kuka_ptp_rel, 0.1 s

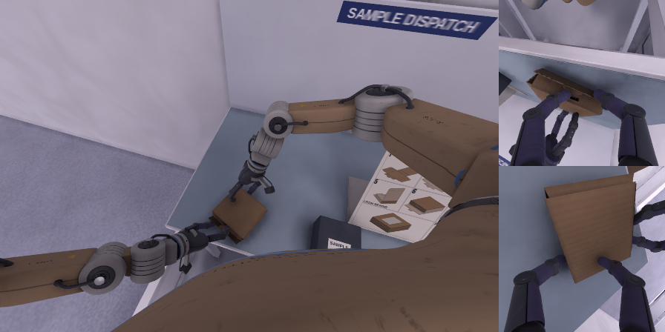R joints 66 20 -94 83 -59 -5 40, 346 -81 39, -10 36 -93, -26 89 37, 50, tips 0 -34 146, 0 33 147. L joints 49 30 -114 110 4 -38 -3, 271 21 26, 32 -61 -73, 59 73 -34, 36, tips 0 27 146, 0 -25 146. Torso joints 637. Base. Head -18 57. Camera 81 -21 643, 52 -17 -84, -31 -95 0

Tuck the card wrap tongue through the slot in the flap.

R: GRIP(52.0)
L: PTP_REL {A1 0.58, A2 0.64, A3 -0.01, A4 -0.93, A5 -0.72, A6 3.95, A7 0.01}
L: GRIP(36.2)
